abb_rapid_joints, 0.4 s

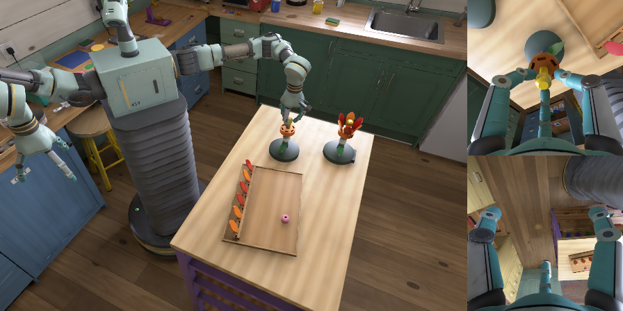R joints -16 128 30 111 -85 102 94, 377 -352 346, 0 0 -100, 0 100 0, 142, tips 0 -82 147, 71 41 147, -71 41 147. L joints 105 80 -96 100 -128 121 -79, 405 503 197, 1 0 -100, 53 -85 0, 34, tips 0 25 147, 21 -12 146, -22 -13 146. Torso joints 405. Base. Camera 1126 -170 991, -60 34 -73, 49 87 0
T_ROB_R: MoveAbsJ [-16.5,128.1,30.5,111.3,-84.7,102.3,93.7], vmax, fine, tool0;
T_ROB_R: g_MoveTo 142.1;
T_ROB_R: Set_thumb [0.0,-81.8,146.7];
T_ROB_R: Set_index [70.7,40.8,146.7];
T_ROB_R: Set_middle [-70.7,40.8,146.7];
T_ROB_L: MoveAbsJ [105.1,79.7,-95.7,100.2,-127.7,121.4,-79.3], vmax, fine, tool0;
T_ROB_L: g_MoveTo 34.2;
T_ROB_L: Set_thumb [0.0,25.3,146.5];
T_ROB_L: Set_index [21.3,-12.4,146.5];
T_ROB_L: Set_middle [-22.0,-12.7,146.5];
Set_torso [405.3];
Set_base [0.0,0.0,0.0];

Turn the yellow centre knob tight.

T_ROB_L: MoveAbsJ [99.7,79.6,-89.4,100.0,-129.8,123.7,-19.6], vmax, fine, tool0;
T_ROB_L: g_MoveTo 34.5;
T_ROB_L: Set_thumb [0.0,25.5,146.2];
T_ROB_L: Set_index [22.0,-12.2,145.8];
T_ROB_L: Set_middle [-21.6,-12.0,146.5];
Set_base [-0.1,0.1,0.0];
